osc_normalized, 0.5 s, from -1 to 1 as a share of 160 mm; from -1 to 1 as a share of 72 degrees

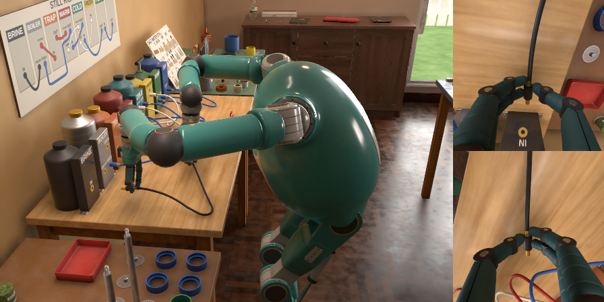R 375 -38 71, 6 -2 -100, 87 49 4, 7, tips 0 -15 145, 12 8 147, -12 11 146. L 532 152 73, 7 4 -100, 0 100 4, 8, tips 0 14 144, 12 -10 146, -12 -13 146. Base. Camera 137 1363 821, 7 -89 -45, -100 -7 -2

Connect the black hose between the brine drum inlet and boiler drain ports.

[0.469, 0.238, 0.081, 0.009, -0.001, 0.439, 1.00, 0.000, 0.000, 0.000, 0.000, 0.000, 0.000, 0.000, 0.000, 0.000, 0.387, 0.002, -0.017, -0.027, -0.011, -0.058, 1.00, 0.000, 0.000, 0.000, 0.000, 0.000, 0.000, 0.000, 0.000, 0.000, 0.000, 0.000, 0.000]
